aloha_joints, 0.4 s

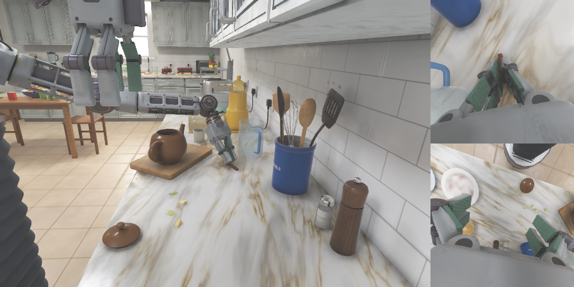R joints 113 41 -95 95 -72 98 -125, 564 -157 358, 0 0 -100, 0 100 0, 112. L joints 58 30 -34 34 -99 70 -79, 799 374 33, 36 -52 -77, -87 -48 -8, 10. Torso joints 453. Camera 686 -529 421, 6 94 -34, 100 -6 1
[1.012, 0.520, -0.599, 0.591, -1.723, 1.222, -1.378, 0.09, 1.979, 0.714, -1.665, 1.662, -1.251, 1.714, -2.185, 1.00, 0.453]

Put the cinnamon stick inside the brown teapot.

[1.009, 0.552, -0.610, 0.663, -1.728, 1.256, -1.337, 0.06, 1.979, 0.714, -1.665, 1.663, -1.251, 1.714, -2.184, 1.00, 0.453]
